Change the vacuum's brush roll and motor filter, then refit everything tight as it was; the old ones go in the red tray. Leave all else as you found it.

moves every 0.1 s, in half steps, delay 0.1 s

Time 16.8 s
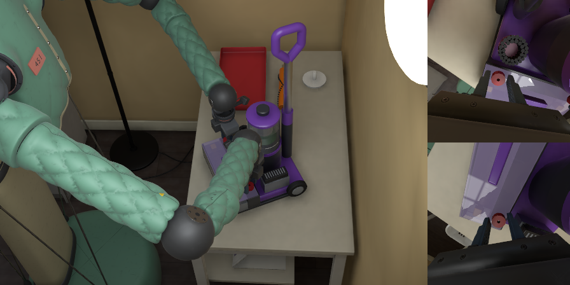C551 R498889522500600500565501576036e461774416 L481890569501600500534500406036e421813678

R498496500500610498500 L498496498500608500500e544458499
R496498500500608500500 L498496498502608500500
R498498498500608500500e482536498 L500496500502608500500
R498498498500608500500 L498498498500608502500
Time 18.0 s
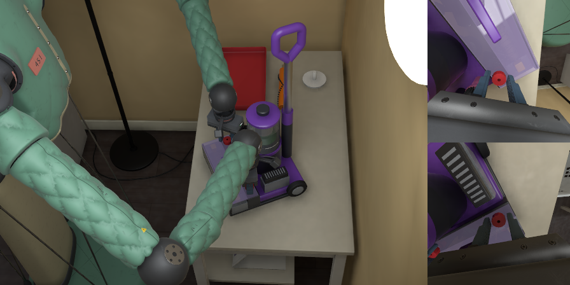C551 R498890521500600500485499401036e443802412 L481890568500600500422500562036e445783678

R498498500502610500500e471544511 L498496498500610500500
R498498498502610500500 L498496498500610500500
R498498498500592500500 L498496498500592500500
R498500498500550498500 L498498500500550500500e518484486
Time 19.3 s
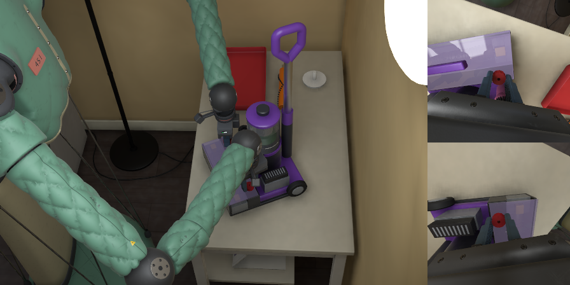C551 R498890521500600500411500454027e436812413 L481890569500600500505500600026e451775676

R498498500500440500500 L498498498500440500500
R498498500500406500500e535462504 L498498498500406500500
R498498500500394500500 L498498498500394500500
R498498498500392500500e537458506 L498498498500392500500e478540501
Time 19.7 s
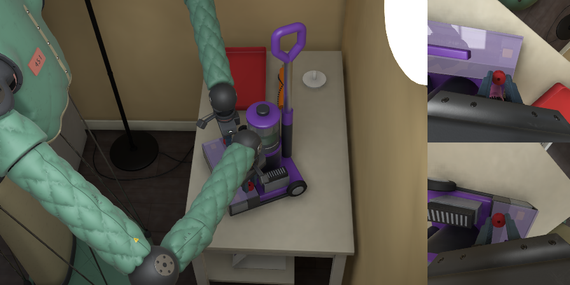C551 R498890521500600500444500417027e441805412 L481890569500600500456500590026e446781678

R498498498500390500500 L498498498500390500500
R498498498500394500500 L498498498500394500500
R498498498500390500500e533460510 L498498498500390500500
R498498498500394498500 L498498498500392500500
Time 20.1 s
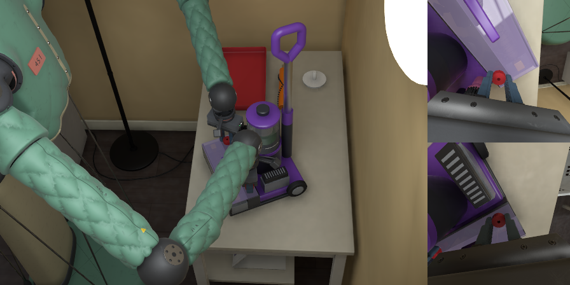C551 R498889521500600500524500403027e448795412 L481889569500600500404500529026e439790679

R498498498500392498500 L498498498500390500500e477540495
R498498498500392500500 L498498498500392500500
R498498498498390500500e532462516 L500498496500392500500
R498498498498392500500 L500498498498392500500
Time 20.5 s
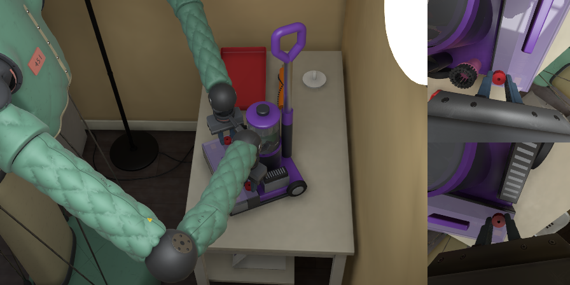C551 R498889521500600500582500443027e452789412 L481889569500600500410500457026e434796680

R498498498500392500500e528464517 L500498498498392500500
R498498498500390500500 L500498498500390500500
R498498498500392498500e526466519 L500498498500392500500e474540487
R498498498500394498500 L500498498498394500500
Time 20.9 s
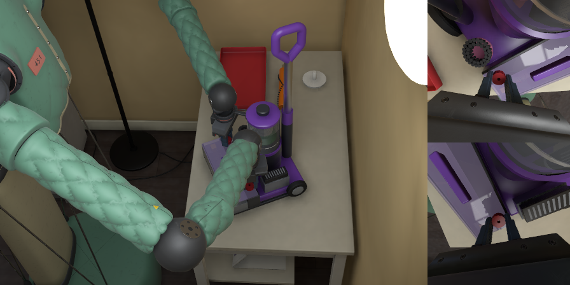C551 R498889521500600500595500532027e459778415 L481889569500600500481500402026e425808678

R498498498500394500500 L500498498498394500500
R498498498500392500500e525468521 L500498498500392500500e468544482
R498498498500392498500 L500498498500392500500
R498498498500394498500 L500498498498394498500
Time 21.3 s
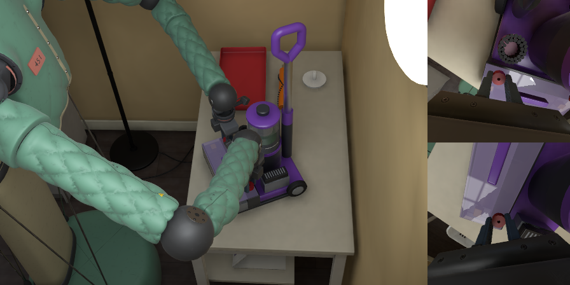C551 R498889521500600500541500591027e464770418 L481889569500600500559500419026e417817676

R498498498500392498500e521470524 L500498498500392498500e465548476
R498498500500392500500 L500498498500392500500
R498498498500390500500 L500498498500390500500e462550468
R498498498500408500500 L500498498500408500500
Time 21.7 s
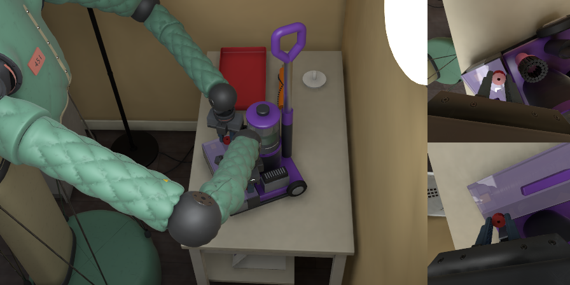C551 R498889521500600500471500596027e467764421 L481889568500600500597500478026e410825672

R498498498500450500500 L498498498500450500500
hold
hold
R498498500500500500510 L498498498500500500510
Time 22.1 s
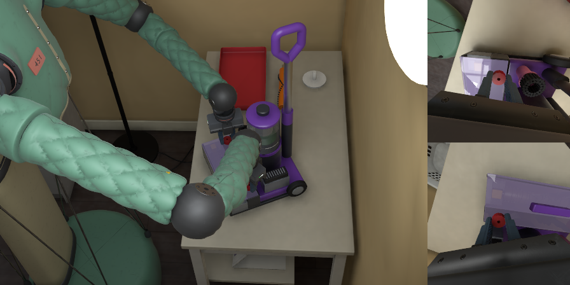C551 R498889521500600500434500575027e469761422 L481889569500600500598500520026e405831669

hold
hold
hold
R498498498500504500500 L498498500500504500500
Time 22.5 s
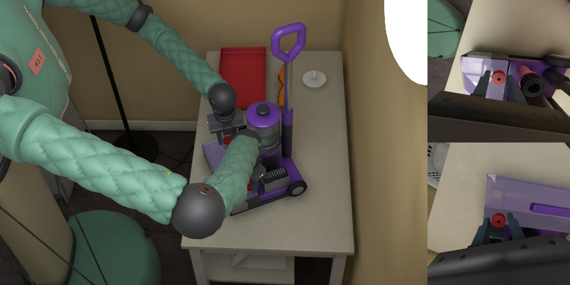C551 R498889521500600500434500575037e469761422 L481889568500600500598500520036e405831669

R498496498500538500500 L498496498500538500500
R498496498500580500500e491526495 L500496498500580500500e544460517
R498498498500602500500 L500496498500604498500
R498498500500608498500 L498498500500608500500
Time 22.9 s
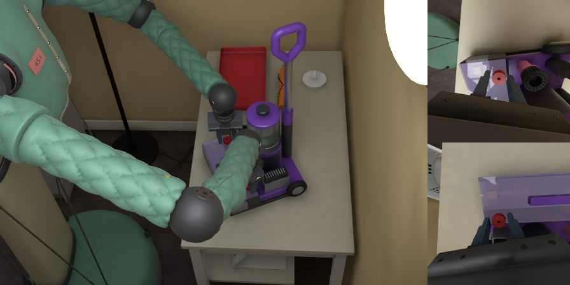C551 R498889521499600500459500591037e467763421 L481889568500600500599500490036e409827672

R496498498500610498500e483540490 L498498500500610500500e550454514
R498496498500608500500 L498496498500608500500
R500498500500610500500 L498496500500608500500
R498498500500610500500e481540496 L498496498500610500500e545456505
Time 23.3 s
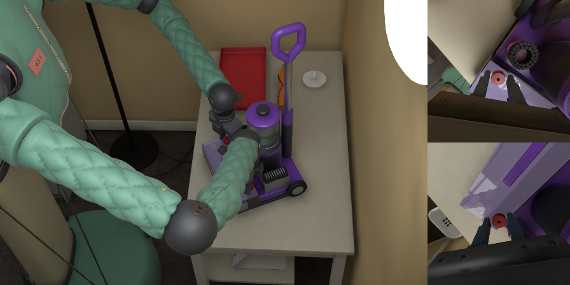C551 R498889521500600500549500587037e462773417 L481889568500600500551500414036e420814677

R498498498500608498500 L498496498500608500500
R498498498500608498500 L498498500500606500500
R498498498500608500500e481540496 L498498498500608502500e542460499
R498496498500608500500 L500496498500610500500
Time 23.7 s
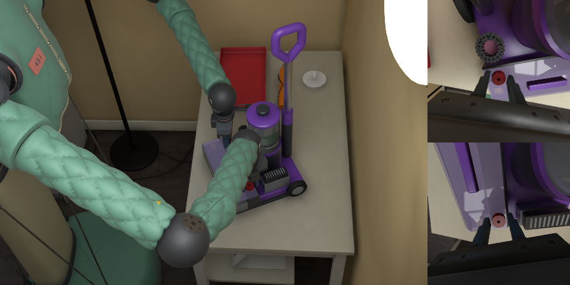C551 R498889521500600500597500523037e457781414 L481890568500600500472500404036e428804679

R498498500500608500500e480538500 L500496498500608500500
R498498500500608500500 L496498500502606500500
R500496498500608498500 L498496500500608500500e540460493
R496498498500608498500e478542501 L498498498500608500500
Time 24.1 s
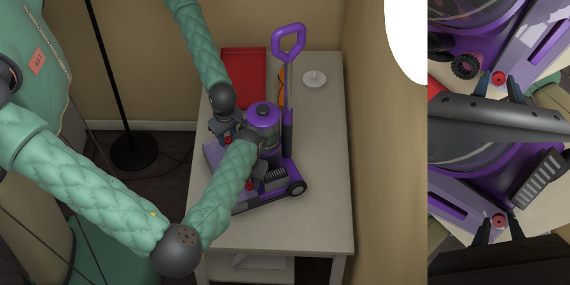C551 R498889522500600500583500445037e452789412 L481889569500600500411500455036e435795680

R498498500500608500500 L500496498500608500500
R500498500500610500500 L498496498500610500500
R498500498500608498500e475542507 L498496500500608500500
R496498498500608498500 L498496498500608500500
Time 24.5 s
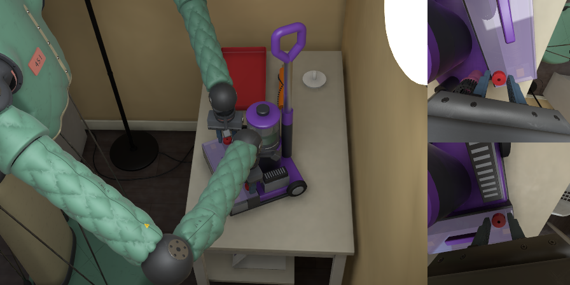C551 R498889521499600499516500401037e446798412 L481889568500600500407500536036e442787679

R498496500502608500500e475542509 L498496498500608500500e536460484
R498498500502608500500 L498498500502610500500
R498498500500608498500e475544513 L500496500500608500500
R498498500500604498500 L498498498500604500500
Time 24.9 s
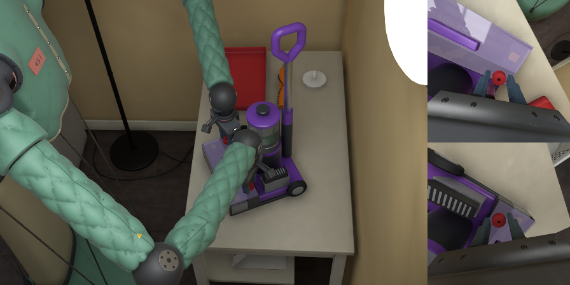C551 R498889521500600500438500422037e439807412 L481889568500600500464500593036e449778677

R498496498500570500500 L498498498500570498500
R498498498500528500500 L498496498500528500500
hold
R498498500500500500464 L498496500500498500464
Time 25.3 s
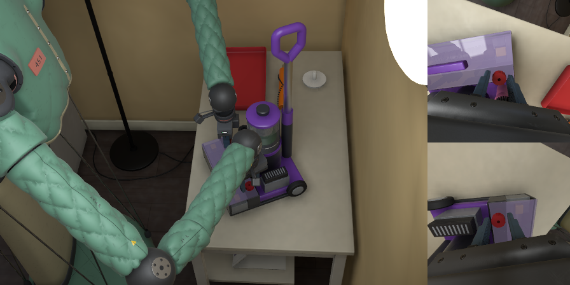C551 R498889521500600500411500454037e436812413 L481889568500600500505500600036e451775676

hold
hold
hold
R498496498500496500500 L498498498500498500500
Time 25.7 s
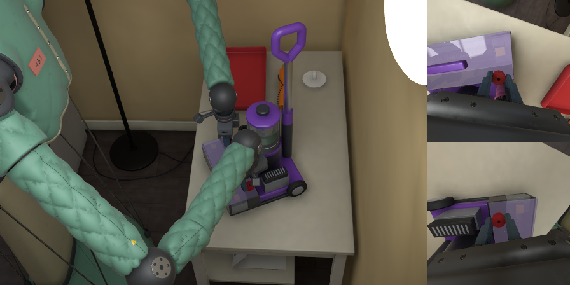C551 R498889522500600500411500454027e436812413 L481889569500600500504500600027e451775676

R498496498500462500500e519482504 L498498498500464500500e497512494
R498496498500420500500 L498498498500420500500
R498496498500398500500e536458502 L498498498500398500500
R498496498500390498500 L498498498500390500500
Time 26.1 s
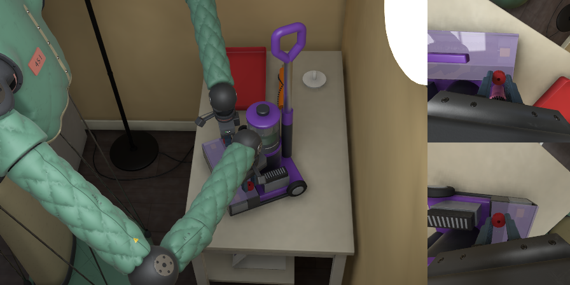C551 R498889522500600500436500423027e441805412 L481889569500600500465500594026e447780677

R498496498500392500500 L498498498500392500500
R498496498500388500500e535456506 L498498498500390500500e476540501
R498496498500390500500 L498498498500390500500
R498496500500392500500 L498498498500392500500
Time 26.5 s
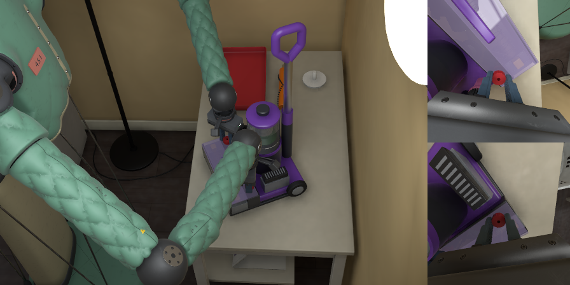C551 R498889521500600500514500401027e447796412 L481889569500600500407500537026e440788679

R498496500500394500500e531462510 L498498498500394500500e475542497
R498496500500392500500 L498498498500392500500
R498496500500392500500e530462513 L500498496500392500500
R498496500500390500500 L500498496500390500500
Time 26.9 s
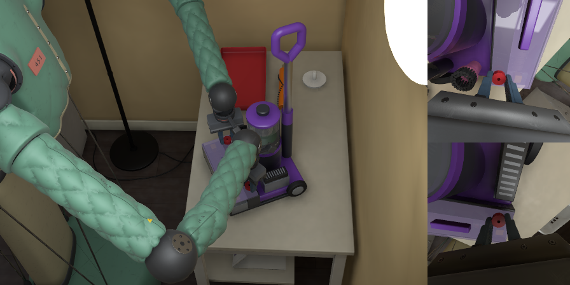C551 R498889521500600500582500442027e453787413 L481889569500600500409500458026e434797680

R498496500500390500500e528464517 L500498496498390500500e473542491
R498496500500390500500 L500498498498392500500
R498496500500392500500 L500498498500392500500
R498496500500392500500e526466519 L500498498500390500500e470544487
